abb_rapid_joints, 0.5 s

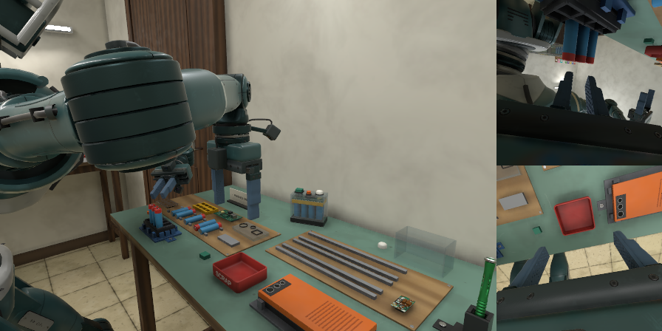R joints 114 79 -106 122 -82 94 -136, 357 -337 158, 0 0 -100, 0 -100 0, 99. L joints 75 31 -94 87 -30 78 -104, 341 6 106, -72 -61 -33, 62 -78 9, 20. Torso joints 344. Base. Camera 47 -775 347, 61 77 -21, 78 -62 -3
T_ROB_R: MoveAbsJ [114.3,78.5,-106.3,122.4,-82.0,93.6,-136.5], vmax, fine, tool0;
T_ROB_R: g_MoveTo 98.9;
T_ROB_L: MoveAbsJ [75.3,30.6,-94.3,86.6,-29.9,78.1,-104.3], vmax, fine, tool0;
T_ROB_L: g_MoveTo 20.4;
Set_torso [344.2];
Set_base [0.0,0.0,0.0];

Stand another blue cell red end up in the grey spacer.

T_ROB_L: MoveAbsJ [83.6,22.6,-96.9,85.0,-43.8,76.9,-103.9], vmax, fine, tool0;
Set_base [-0.1,-0.1,0.0];
